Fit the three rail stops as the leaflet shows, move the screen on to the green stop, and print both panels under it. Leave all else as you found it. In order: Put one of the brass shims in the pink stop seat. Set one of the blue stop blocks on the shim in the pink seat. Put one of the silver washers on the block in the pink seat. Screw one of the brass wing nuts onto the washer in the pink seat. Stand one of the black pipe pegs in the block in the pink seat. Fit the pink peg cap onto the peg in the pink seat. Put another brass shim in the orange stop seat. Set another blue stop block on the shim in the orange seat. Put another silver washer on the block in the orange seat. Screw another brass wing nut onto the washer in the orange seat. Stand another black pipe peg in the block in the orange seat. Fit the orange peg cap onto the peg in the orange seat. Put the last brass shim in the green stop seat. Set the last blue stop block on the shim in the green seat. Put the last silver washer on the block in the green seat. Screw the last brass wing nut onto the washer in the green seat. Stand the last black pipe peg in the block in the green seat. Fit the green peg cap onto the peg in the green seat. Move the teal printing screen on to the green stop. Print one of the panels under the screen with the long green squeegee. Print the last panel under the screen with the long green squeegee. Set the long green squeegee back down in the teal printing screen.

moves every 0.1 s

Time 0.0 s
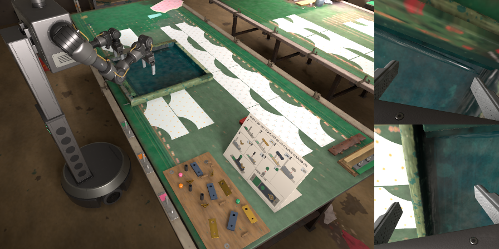C544 R428751647500600500438500578110e388716583 L358774725500600500438500579110e306724668

hold
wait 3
Le505498501
hold
Le507497502
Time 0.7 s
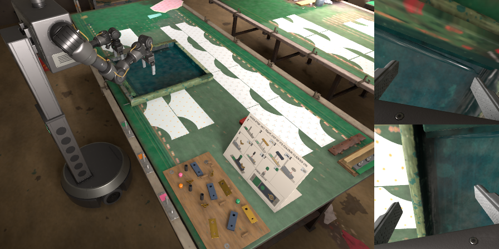C544 R428751646500600500438500578110e388716583 L358774725500600500438500579110e307724669

L500499499
L500491500e509496501
L500483500e512496498
L500484500e511497498
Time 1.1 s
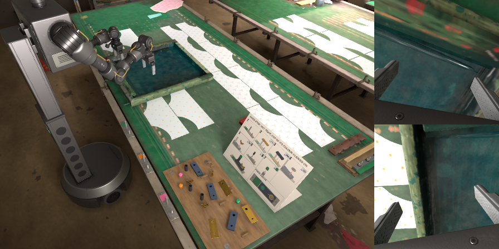C544 R428751647500600500438500578110e388716583 L358771725500600500438500579110e310723669

L500493499
hold
hold
hold
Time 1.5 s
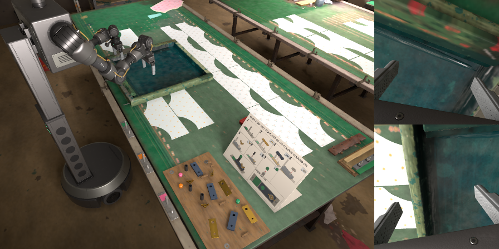C544 R428751647500600500438500578110e388716583 L358769725500600500438500579110e311722668

B500500503
B500500509
B500500517
B500500524
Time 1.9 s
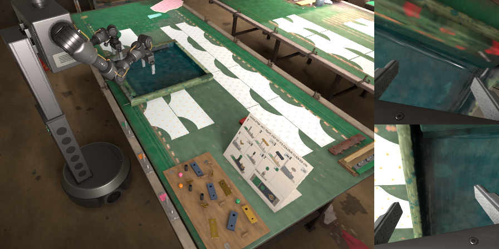C544 R427751649500600500436500577110e387716585 L355769726500600500436500577110e309722668

L499500501 B500500531
R499500501 B500500539
L499500500 B500500545
L499500500 B500500552
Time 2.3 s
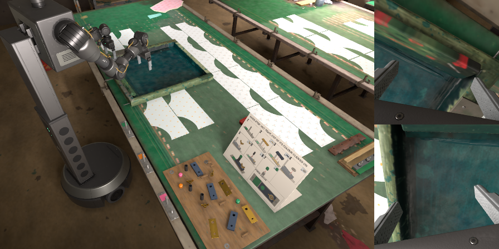C544 R418751663500600500428500569110e386716594 L338769731500600500428500570110e299722668

R499499500 B500500557
B500500562
L499500500 B500500567
R499500500 B500500572
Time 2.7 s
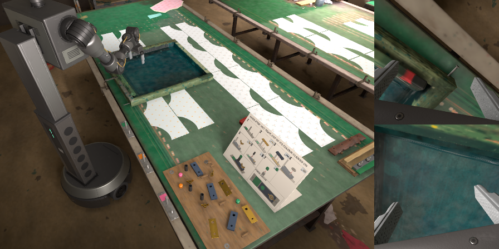C544 R400751682500600500417500555110e382716609 L309769735500600500417500556110e283722666

L499499499 B500500576
B500500580
B500500581
L499500500 B500500584
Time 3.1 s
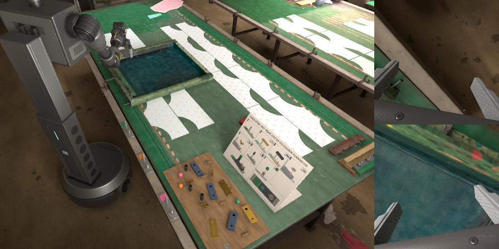C544 R373751701500600500406500534110e372716626 L272769731500600500406500535110e263723658

B500500585
B500500585
R500500500 B500500586
B500500585
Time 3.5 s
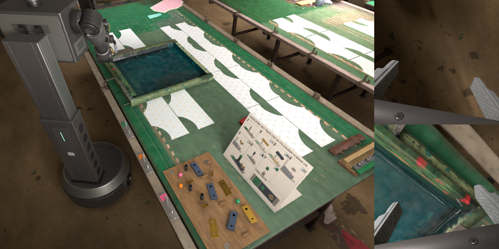C544 R340751715500600500400500510110e357716642 L234769718500600500400500510110e244722645

B500500583
B500500582
B500500578
B500500574
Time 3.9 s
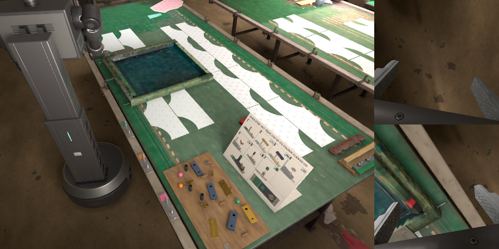C544 R305751719500600500401500485110e340716653 L202769697500600500401500485110e229722629

B500500571
B500500567
L501500500 B500500562
B500500556
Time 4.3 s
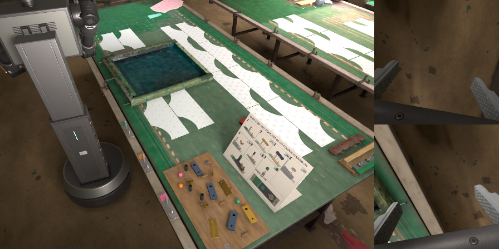C544 R277751716500600500406500466110e325716658 L180769675500600500406500466110e220722613

B500500550
R501499500 L501499501 B500500543
B500500537
R502500501 B500500531
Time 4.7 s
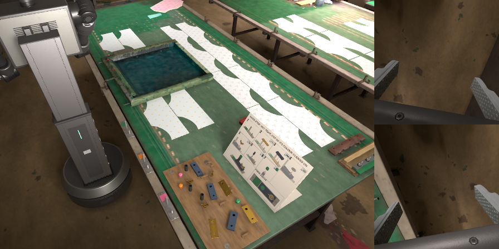C544 R259751711500600500411500454110e314716660 L169769657500600500411500454110e216722601

B500500523
B500500515
R501500500 L501500501 B500500508
B498500502
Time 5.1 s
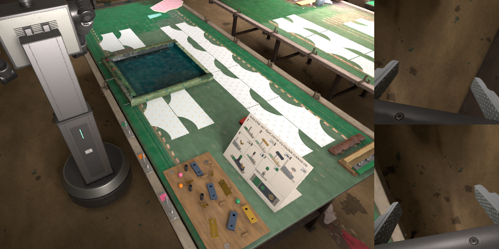C544 R252751709500600500414500449110e309716661 L165769650500600500414500449110e215722597

B492500500
B484500499
B476500500
B468500499
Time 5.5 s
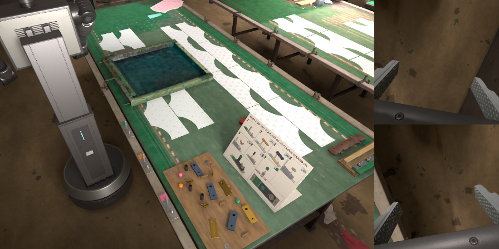C544 R255751705500600500414500449110e313716655 L168769646500600500414500449110e218722591

B461500500
B454500500
B448500500
B442500499
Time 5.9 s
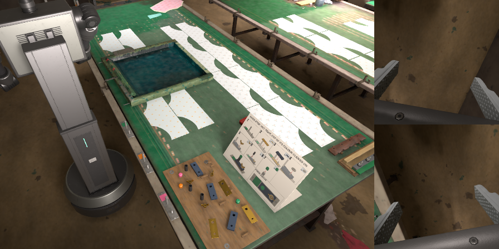C544 R265751688500600500414500449110e322716639 L177769629500600500414500449110e228722575

B439500499
R501499499 B434500500
B431500500
B428500500
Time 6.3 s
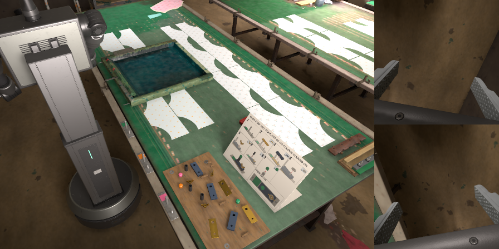C544 R279751664500600500414500449110e337716615 L192769605500600500414500449110e242722551

B429500499
B428500499
B429500499
B430500500
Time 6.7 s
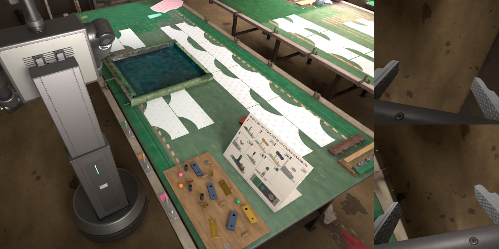C544 R295751637500600500414500449110e352716589 L207769579500600500414500450110e257722525

B431500500
B435500500
B439500499
B445500499
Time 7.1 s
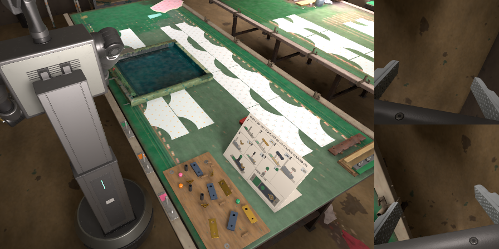C544 R310751613500600500414500449110e366716564 L222769554500600500414500450110e272722500

B451500500
B457500500
B463500500
B471500500
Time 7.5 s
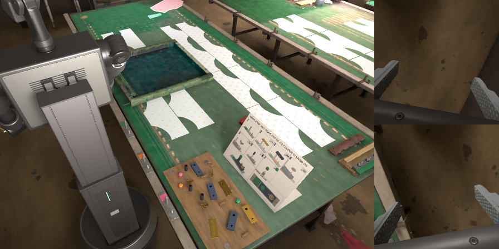C544 R319751596500600500414500450110e376716548 L231769538500600500414500450110e281722484

B478500500
B486500500
hold
hold
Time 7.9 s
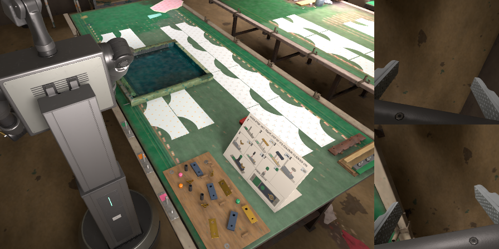C544 R323750590500600500414500450110e379716542 L235768532500600500414500450110e284722479

hold
hold
hold
hold
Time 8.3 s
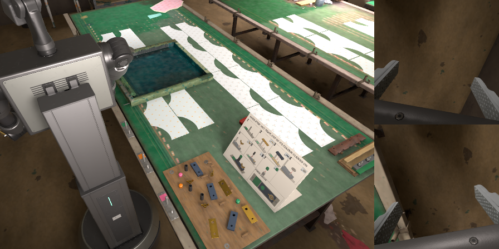C544 R322751591500600500414500450110e379716542 L234769533500600500414500450110e284722479

B499500497
B495500489
B489500477
R502499500 L502499500 B483501465
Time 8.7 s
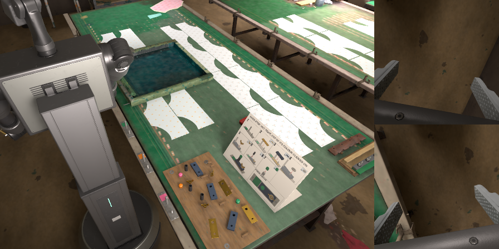C544 R327751591500600500412500452110e383716540 L237769536500600500412500452110e286722480

B478501453
R504499499 L503498500 B474501444
B470502436
B467502429
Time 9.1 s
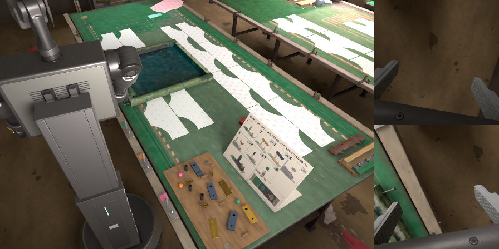C544 R354751587500600500406500467110e400716528 L257769547500600500406500467110e295722484

L500500500 B465503424
L501499499 B463503422
B463503423
R500499499 B463503424
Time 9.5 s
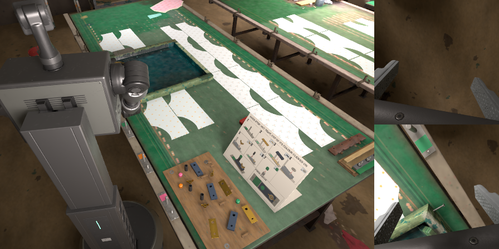C544 R390751574500600500401500489110e422716506 L286769557500600500401500490110e309722487

L499500500 B465503425
B467502431
B470502439
B474502446
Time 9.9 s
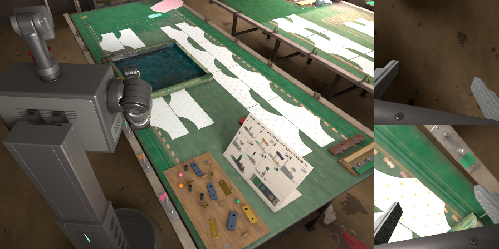C544 R419751555500600500401500510110e436716482 L314769560500600500401500510110e322722487

L499501500 B479501454
R499500501 L499500500 B485501467
L498501501 B489501478
R498501502 B495501488
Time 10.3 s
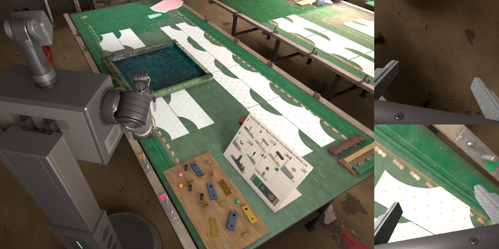C544 R433751543500600500402500521110e442716468 L329769559500600500402500521110e329722486

L498501500 B499501492
B501501482
B500501466
L503499500 B500501453
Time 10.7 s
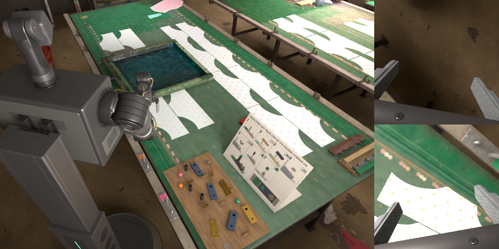C544 R438751540500600500403500526110e444716465 L335769562500600500403500526110e332722488

R503500498 L504498500 B500501442
B500501434
R501500499 L501500500 B500501429
B500501427
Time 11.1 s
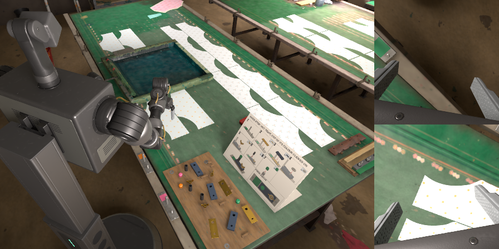C544 R463751526500600500410500544110e454716452 L366769567500600500410500544110e348722496

B500501426
B501501427
B501501434
B501501442
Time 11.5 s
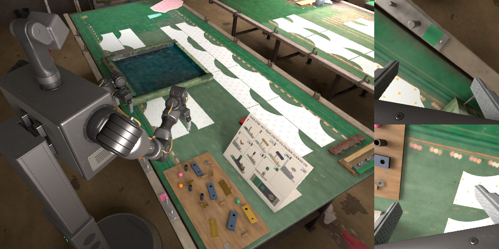C544 R485751506500600500421500562110e461716435 L399769567500600500421500562110e367722501

B500501454
R499499501 L498500500 B500501467
R498499501 B501501482
L498500501
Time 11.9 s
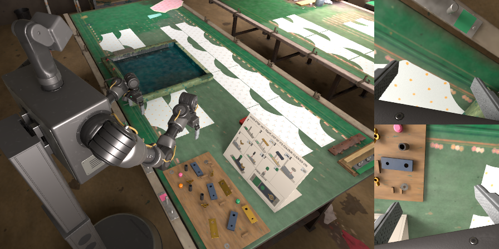C544 R495751495500600500428500570110e463716427 L415769564500600500428500570110e376722501

R499500502 L498500502
hold
hold
R500500499
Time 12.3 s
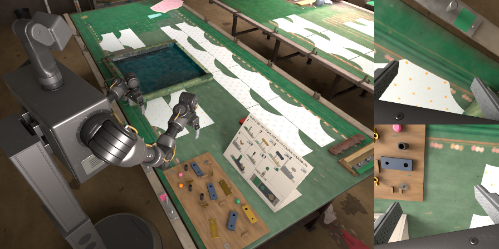C544 R495751496500600500428500570110e463716427 L415769565500600500428500570110e376722502

hold
hold
hold
B500500500
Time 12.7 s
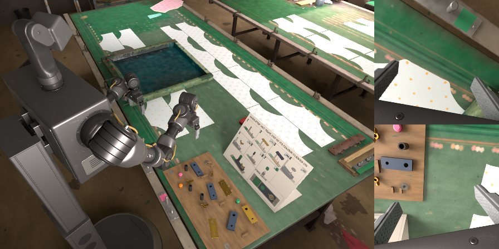C544 R495751495500600500428500570110e463716427 L415769564500600500428500570110e376722502

L503500500501501499500
L508500500502503498500
L514499501504506496500
L519499503506509494500e495503496
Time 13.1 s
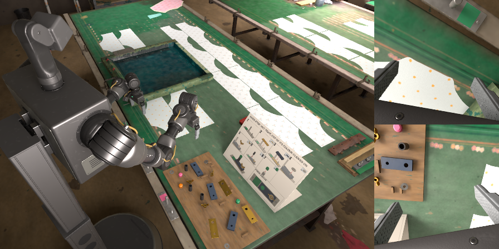C544 R495751495500600500428500570110e463716427 L418769565503600503431500573110e376722502

L522498505509512494500
L519495510513516495500
L513491517517522497500e480503507
L503488525520528501500e471502514
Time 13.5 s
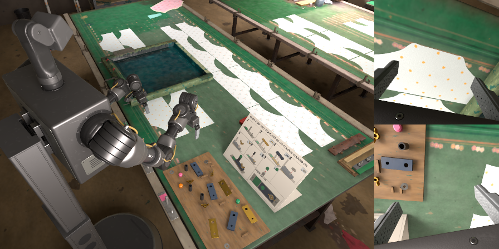C544 R495751495500600500428500570110e463716427 L426767569512598518449490586110e371724502

L495486528521533507500e465499521
L489486528522536511500e461496525
L486489524521538514500e457493527
L484492519520542516500e453489528
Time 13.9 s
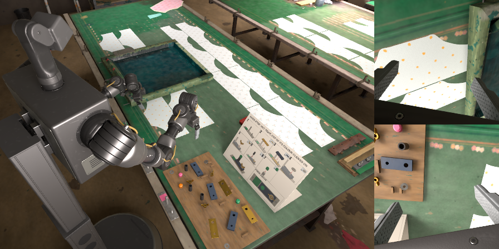C544 R495751495500600500428500570110e463716427 L422762580514590541499459591110e355722512

L482495513519543519500e452484529
L477499509517544522500e451480529
L470501508516544525500e451474531
L468499507514542526500e454468532
